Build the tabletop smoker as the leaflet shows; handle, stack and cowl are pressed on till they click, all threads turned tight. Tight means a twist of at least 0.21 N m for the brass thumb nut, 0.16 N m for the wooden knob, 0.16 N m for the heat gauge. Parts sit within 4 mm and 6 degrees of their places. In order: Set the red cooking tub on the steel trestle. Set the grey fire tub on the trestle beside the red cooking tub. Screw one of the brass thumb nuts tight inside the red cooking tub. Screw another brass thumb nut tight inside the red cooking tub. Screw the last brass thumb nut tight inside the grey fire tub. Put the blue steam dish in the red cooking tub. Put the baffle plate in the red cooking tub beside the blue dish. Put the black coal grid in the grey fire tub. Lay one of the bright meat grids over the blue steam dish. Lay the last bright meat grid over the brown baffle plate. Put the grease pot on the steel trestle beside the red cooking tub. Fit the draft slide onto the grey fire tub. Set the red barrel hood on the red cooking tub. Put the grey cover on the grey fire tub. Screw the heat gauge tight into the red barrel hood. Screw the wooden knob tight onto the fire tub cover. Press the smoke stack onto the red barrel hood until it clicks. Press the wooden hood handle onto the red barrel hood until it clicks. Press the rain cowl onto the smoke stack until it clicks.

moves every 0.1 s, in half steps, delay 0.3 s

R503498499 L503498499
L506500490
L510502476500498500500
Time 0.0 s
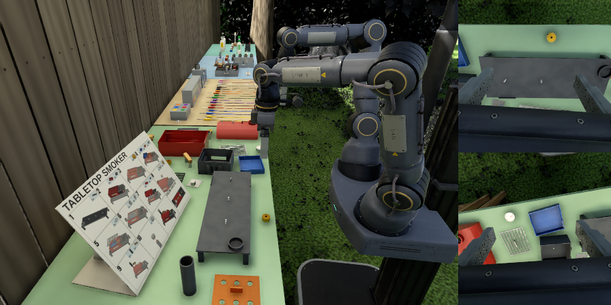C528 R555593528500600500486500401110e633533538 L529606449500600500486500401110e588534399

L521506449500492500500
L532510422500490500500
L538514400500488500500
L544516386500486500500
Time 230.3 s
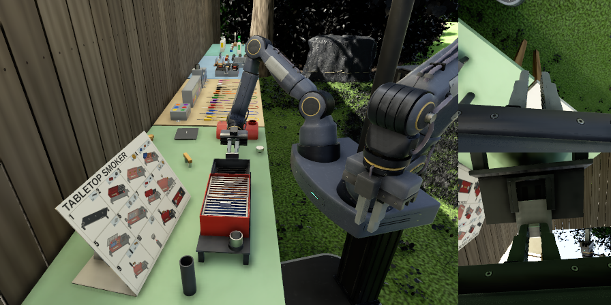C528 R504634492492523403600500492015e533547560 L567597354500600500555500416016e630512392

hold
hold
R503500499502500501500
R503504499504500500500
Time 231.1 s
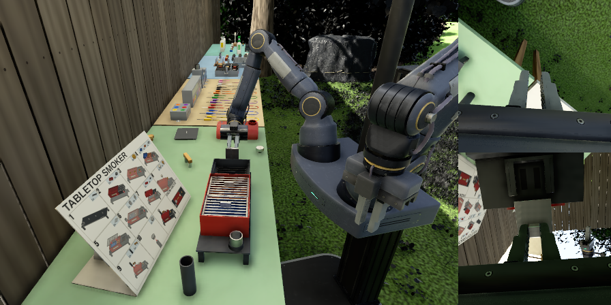C528 R504631492492525404600500492015e536543558 L567597353500600500555500416016e630512392

R501534498
R501544498
R500544496
R501524498
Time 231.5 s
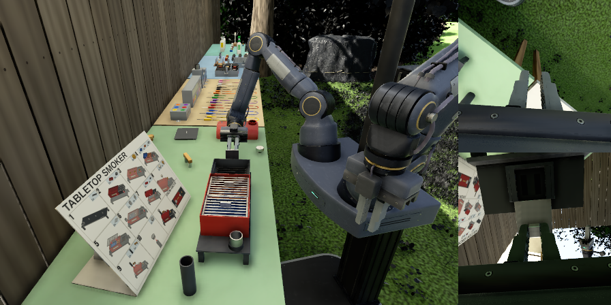C528 R504632493492522403600501492015e534545559 L567596354500600500555500416016e630512392

R503518499
R503516499
hold
R503502499
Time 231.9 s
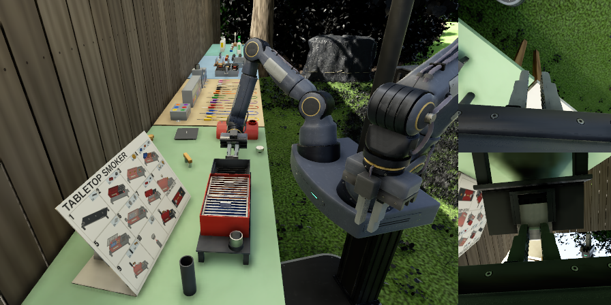C528 R504640492492526404600500492015e531550560 L567597354500600500555500416016e630512392

hold
hold
R501502498
R501506498
hold
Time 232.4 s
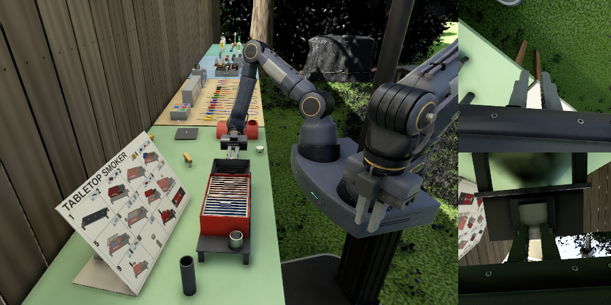C528 R504642492492526404600500492015e530552561 L567597354500600500555500416016e630512392

R503500499
hold
hold
hold
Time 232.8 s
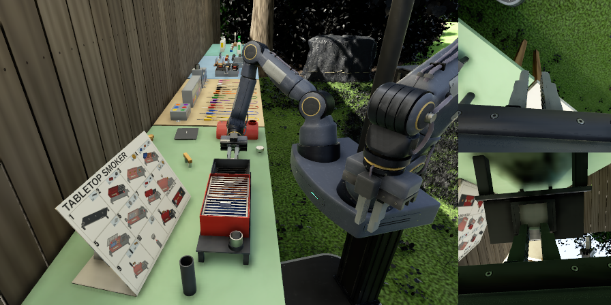C528 R504643492492526404600500492015e530553561 L567597354500600500555500416016e630512392

hold
hold
R503500499
hold
hold
R501500498500500500511
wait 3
R503498499
hold
